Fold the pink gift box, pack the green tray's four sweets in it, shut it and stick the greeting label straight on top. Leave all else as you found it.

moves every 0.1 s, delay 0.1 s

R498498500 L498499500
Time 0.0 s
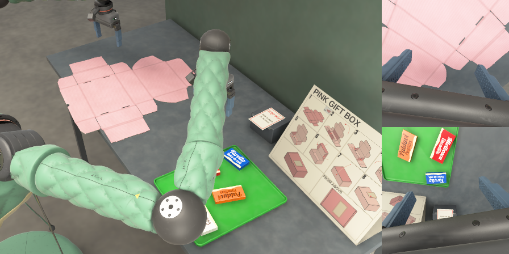C541 R514702505500600500421500562110e490682386 L413714627500600500421500562110e292678661

B498503497
B494511489
L498498499 B488522478
B482532468
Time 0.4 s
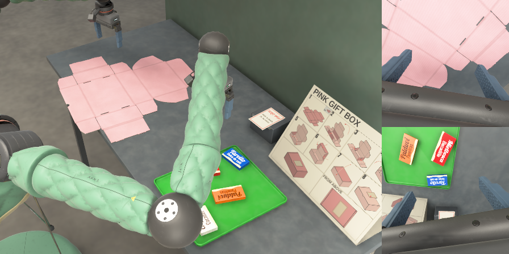C541 R512703502499600500423500563110e487682384 L413715625499600500423500563110e292678661

B477542459
R497497499 B473550451
B470557444
B469559442
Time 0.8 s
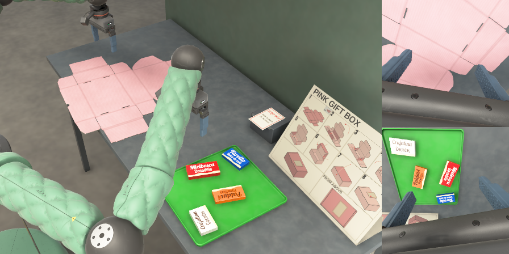C541 R493702481500600500431500572110e458682369 L409714616500600500431500572110e294678666

B469561440
B469559441
B471556445
B473550450
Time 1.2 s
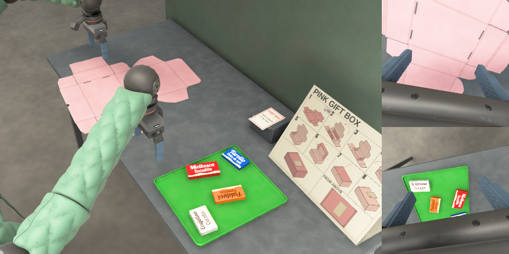C541 R464702458500600500444500583110e411682353 L405714605500600500444500583110e300678673

B477542458
B482532467
B488521478
B494510490
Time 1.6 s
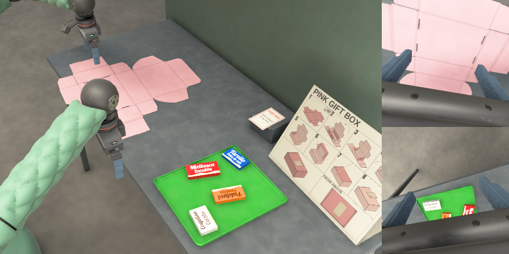C541 R442702444500600500454500589110e372682345 L401714597500600500454500589110e306678677

hold
hold
hold
hold
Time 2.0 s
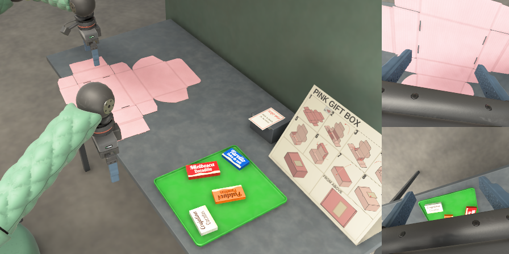C541 R442703443500600500455500589110e370682345 L401715597499600500454500589110e306678677

hold
hold
hold
hold
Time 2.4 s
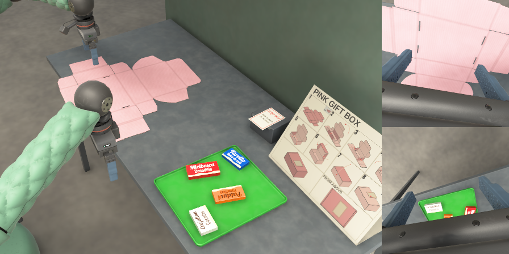C541 R442702444500600500454500589110e370682345 L400714597500600500454500589110e305678678

hold
hold
R496501514500500500460e509492508 L496504513499500500460
R495505529500500500460e516488514 L494511527499500499460
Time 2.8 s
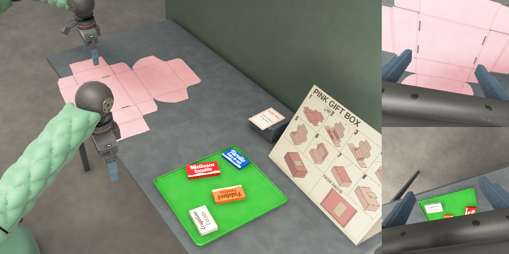C541 R442702444500600500455500589110e370682345 L400714597500600500454500589110e305678678

R494510549501500500460e522474523 L491521545498500499460
R493513561501500500460 L490526555498500499460
R491514567501500500466 L489529562498499498466
R491516566e531466540 L489529560498500498500e464522518
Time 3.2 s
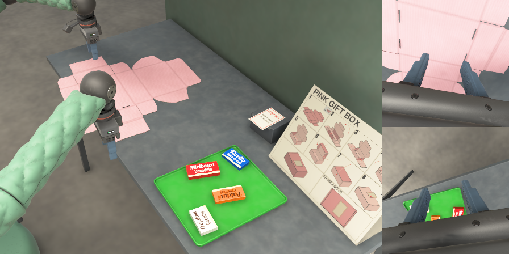C541 R439708468499600501454499589040e380670356 L397725619501600497454503589040e290687687

R492517566502500501500e532466546 L489533558498500498500e466522517
R492515565e532468549 L490537551498500499500e471523512
R492516567502500500500e533471554 L492550537498500499500e479528509
R492515567502500500500e532474557 L496557520497500499500e489528505
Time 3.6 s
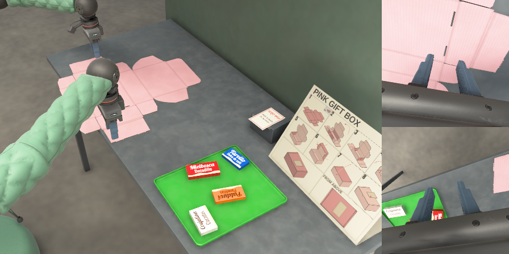C541 R437714491498600502455498589040e389660369 L394738638503600494454506589040e278694692

R492515568e532477561 L498552507498500498500
R492515568502500500500e531481563 L499539502
R491515567502500500500e529485565 L499519499
R491515566e527488567
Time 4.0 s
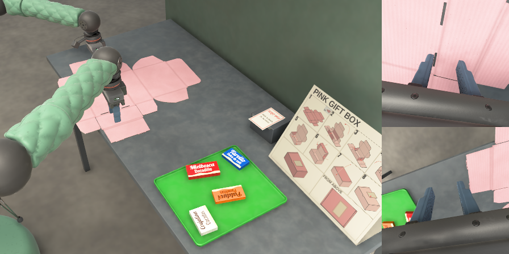C541 R433722522498600503454496589040e404649398 L393758641504600492454509589040e273703694

R492515566502500500500e525492568 L499498499
R492515567e523496569
R493516567502500501500e521500570
R493516567e519503570
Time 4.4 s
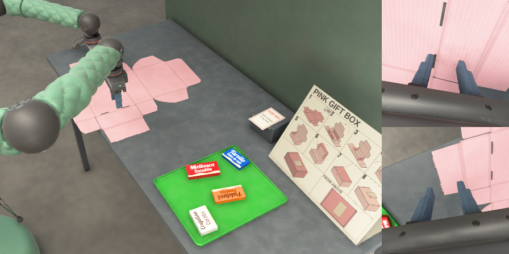C541 R430729550497600505454494589040e412645425 L393758641505600492454509589040e273703694

R493519563502500500500e516508568
R493526558502500500500e514513564
R495541540e514523549
R498552521502500500500e515530533
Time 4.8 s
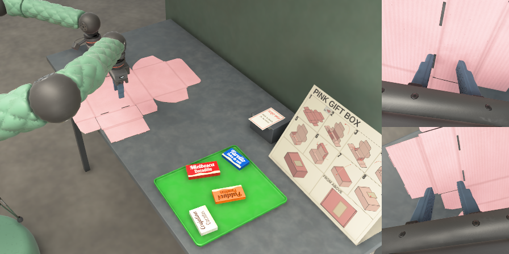C541 R428739571496600506454493589040e416647444 L393759642505600492454509589040e273703694

R500551506502500500500e513529519
R500538500502500500500e510524513
R500520498e506516508
R500505499
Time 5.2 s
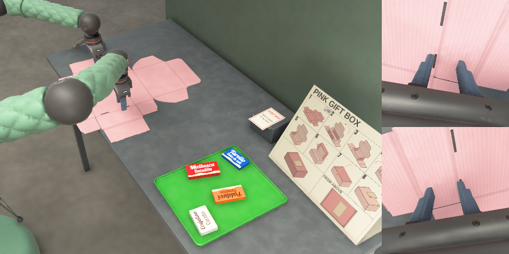C541 R428758575496600508454491589040e420655452 L393758641505600492454509589040e273703694

hold
hold
R500499498
hold
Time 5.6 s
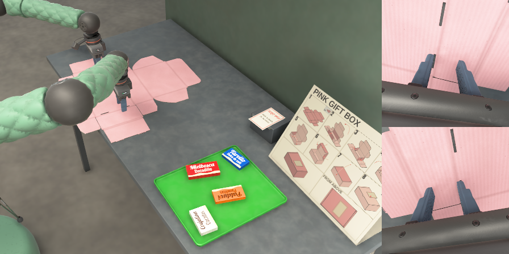C541 R428758575496600508454491589040e420656452 L393758642505600492454509588040e273703694

L499498498
R499498497 L499497497
hold
hold
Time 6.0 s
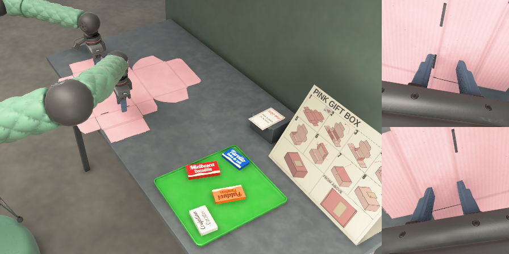C541 R427758574496600508454491589040e420656452 L393758641505600492454509589040e273703694

hold
R498510502 L497510502500499500500
R496521505500499500500 L495521505
R496523504 L495523504
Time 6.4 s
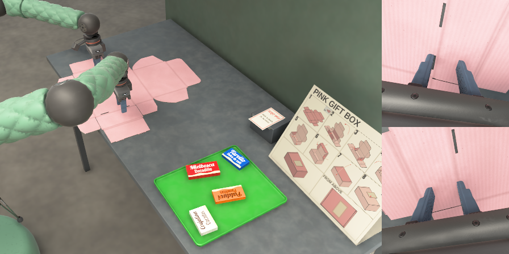C541 R427761575496600508454491588040e421657452 L392761642505600492454509588040e273703694

R498515501 L498515501
R499507498e502506508 L499507498
Re502506507
R502504497 L502504497
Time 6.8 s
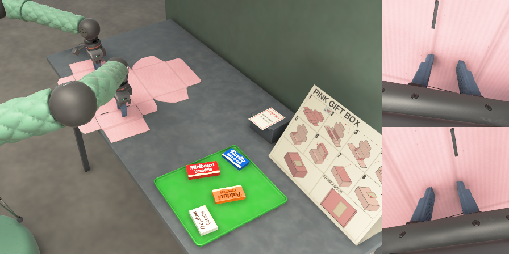C541 R427766576496600508454491588040e422660455 L392766643505600492454509588040e272706694

R506504496 L506504496
R512504494 L512503494499500500500
R518504492 L518504492
R522504490 L523504490
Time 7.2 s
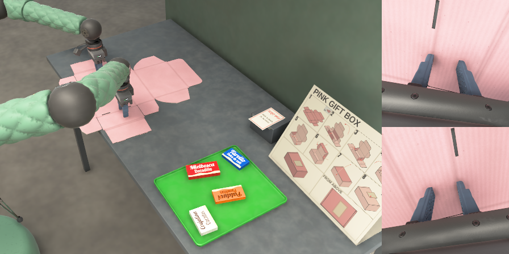C541 R430766575496600508454491588039e422661454 L395766641504600493453508588041e276707693

R524504489 L525504489
R525504489e503510496 L526504489
R525504489e503510497 L525504489
R523504490501500500500e503510497 L523504490
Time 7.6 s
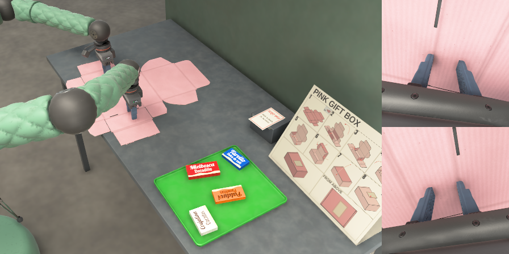C541 R438766571496600507454491588039e423663451 L404766638504600493453508588041e284707690

R520504491 L520504490
R516504493 L516504492
R510504494 L511504494
R506504496 L506503496e507501497
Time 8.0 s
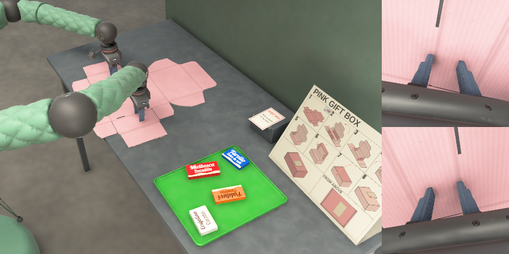C541 R445766569496600508454491588039e423664449 L411766636504600493453508588041e291707687

R503502497 L503502497e504503498
R501494498e502505504 L501494497e503501499
R503486498e500499501 L502486499499501499500e504498498
R511484499 L507483507e507498497
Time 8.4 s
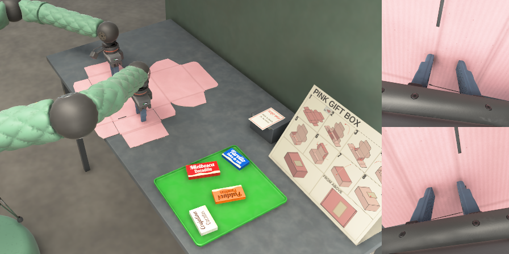C541 R447765568495600508454491588040e423664448 L412765635504600492453509588040e293706687

R524484500 L514485518e511499495
R540489502e503508510 L525489532e518500492
R552491503e506518521 L533490541e524499489
R550493503e505519521 L532491538e525500488
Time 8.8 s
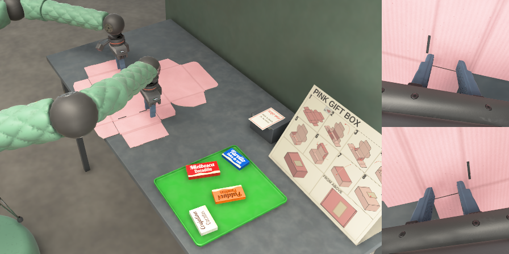C541 R459759569496600509454490588040e423663449 L420760645504600492454510588040e295704686

R536494501 L523493527e521500490
R518493500 L511493514e514501493
R505495499
hold
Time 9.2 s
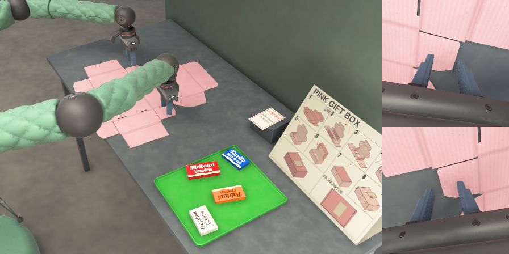C541 R472758570495600508454490588040e424666453 L428758655504600491454510588040e300703683

hold
hold
L500500499
R499499500
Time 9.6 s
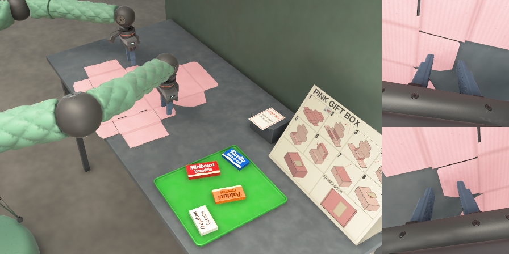C541 R472758570496600508454491588040e424667453 L428758655505600492454509588040e300703683

R498499501 L499500499
L499499500
hold
hold
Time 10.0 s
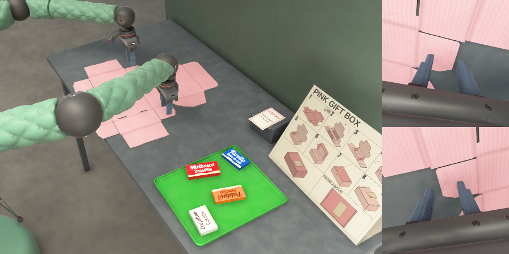C541 R472758571496600508454491588040e424667454 L428758655505600492454509588040e300703683

hold
R498513500 L497512500
R497525502 L495525502
R497527502 L496526502
R500514501 L499514501
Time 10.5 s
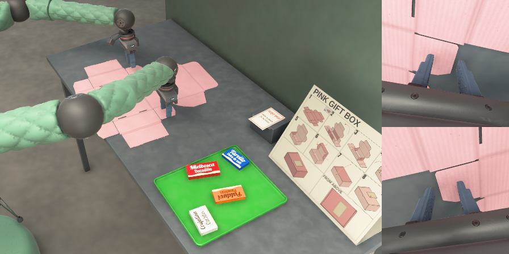C541 R471763571495600508454491588040e425670455 L427763656505600492454509588040e299706684

R499505499 L499505499
R499504498
hold
hold
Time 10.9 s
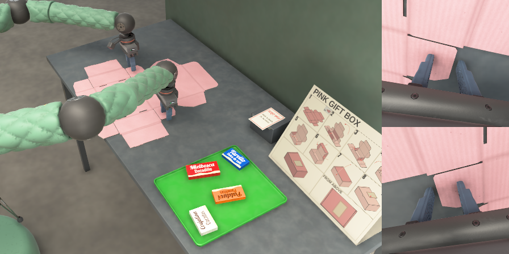C541 R471766571496600508454491588040e425671456 L427766656505600492454509588040e300707684

R498503500 L499503497
R497502501 L500502495
R495501505 L502501491
R493501509 L504501487
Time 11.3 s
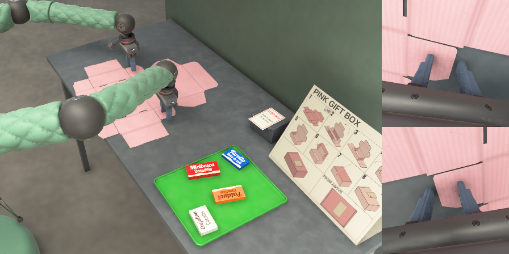C541 R471766572496600508454492588041e425671456 L427766656504600493454509588041e300707683

R493500509 L503500488
R495499505 L501499493
R495497504502500501500 L501497494498500499500
R495495504 L501495494
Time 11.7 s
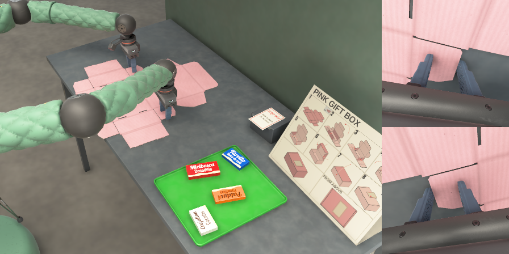C541 R470766573497600507454493589043e425671458 L428766654504600493454508588043e301707683

R495492504 L501492494e507501496
R495489505 L501489493e507498496
R495487505 L501487492
R495488505 L502488492
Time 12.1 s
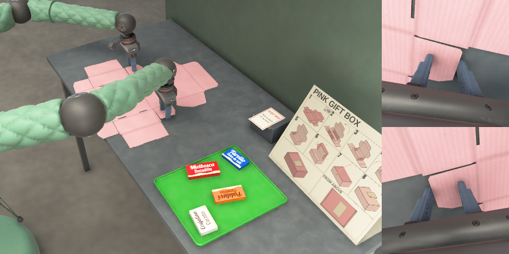C541 R470764573496600507454492589043e425669457 L428764654504600493454508588043e301705683

R495487507e500502511 L503487491
R494487508 L504487490
R494486509 L504486489
R493486510 L505486488
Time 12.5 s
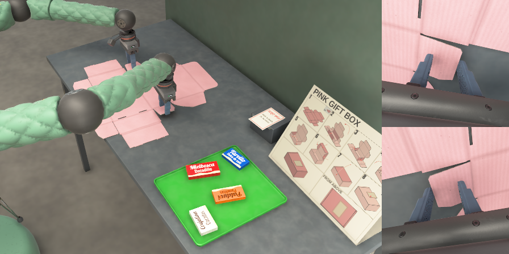C541 R470759574497600507454493589043e424666458 L428759653504600493454508588043e302703682

R492487512 L506486486
R491487514 L507487484497500499500
R490487516505500503500 L509487481494500497500
R489488519509500504500 L510488479492501496500
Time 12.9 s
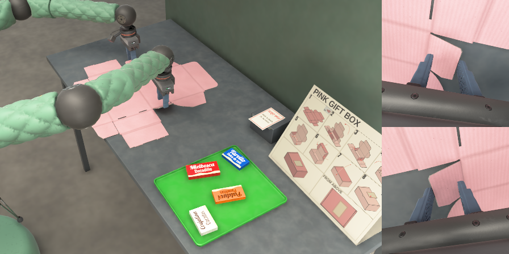C541 R468753577497600507454493589042e423664460 L430753650504600493453508588042e304701681

R488490520511500505500 L511490477490501495500e510508495
R488494520510500505500 L511493477490500495500e508509496
R487497521510500506500 L511498477490500495500e506512496
R487501521510500506500 L511501477490500495500
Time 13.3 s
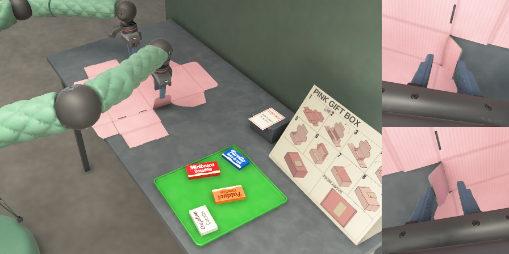C541 R464747584492598517455481587041e424665459 L434747643509598483454519587041e306701680

R487504521510500506500e505520507 L511504477490500495500
R488508520510500505500 L510508478490500495500
R488513519510500505500 L510512479490500495500
R489517518510500506500 L509517480490500494500
